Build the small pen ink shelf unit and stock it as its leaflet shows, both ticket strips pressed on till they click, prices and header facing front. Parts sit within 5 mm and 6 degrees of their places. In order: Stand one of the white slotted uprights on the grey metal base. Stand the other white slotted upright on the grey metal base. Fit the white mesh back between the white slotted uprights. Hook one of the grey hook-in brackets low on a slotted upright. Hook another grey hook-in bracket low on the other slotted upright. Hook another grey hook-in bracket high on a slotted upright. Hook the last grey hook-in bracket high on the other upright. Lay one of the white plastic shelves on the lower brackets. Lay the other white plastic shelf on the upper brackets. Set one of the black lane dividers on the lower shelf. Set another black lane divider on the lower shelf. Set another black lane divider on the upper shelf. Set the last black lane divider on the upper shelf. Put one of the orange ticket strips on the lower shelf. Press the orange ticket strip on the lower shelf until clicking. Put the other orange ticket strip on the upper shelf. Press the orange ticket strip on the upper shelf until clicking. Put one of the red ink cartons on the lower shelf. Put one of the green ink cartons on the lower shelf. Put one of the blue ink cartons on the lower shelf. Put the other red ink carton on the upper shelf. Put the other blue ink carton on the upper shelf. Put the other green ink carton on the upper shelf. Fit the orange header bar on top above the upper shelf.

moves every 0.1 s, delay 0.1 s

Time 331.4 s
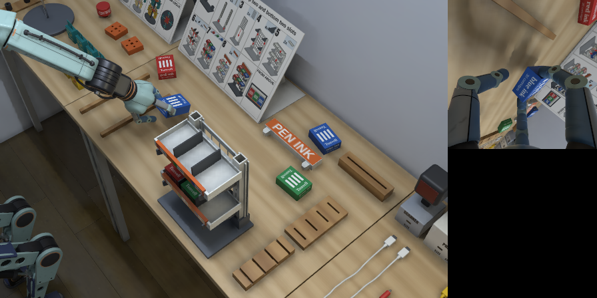C552 R453784505545583533568445549056t500467647i534518647m467518647e351686478

Ri475495493m524495493
Rm525496493
R501496500i474495492m526496492
R501488500501500500500i473495492m527496492
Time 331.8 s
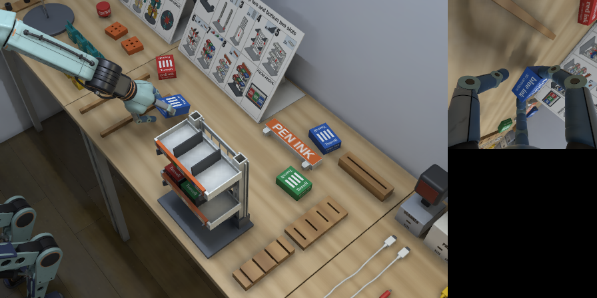C552 R453784505545583533568445549055t500467647i533517647m467517647e351686478

R501477500i472495492m528496492
R501465500502499500500i471495491m529496491
R501454501m530495491
R501445500i470495490
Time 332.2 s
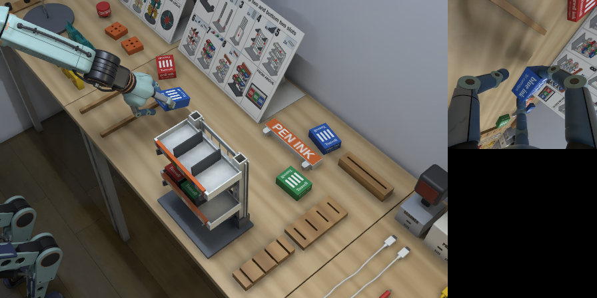C552 R453776505544583534568444548055t500467647i533517647m467517647e348683477

R500442500i469495490m531495490
R500445500i468495490m532495490
R501452500499500500500i468495489m533495489
R501461500i467495489m534495489
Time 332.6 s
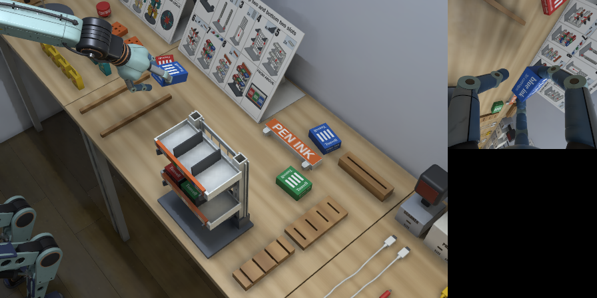C552 R453749505544583535567444548055t500467647i533517647m467516647e341678476

R500469500499501500500i466495488m534495488
R499478499m535495488
R500487500i465494487m536495487
R501495500i464494487
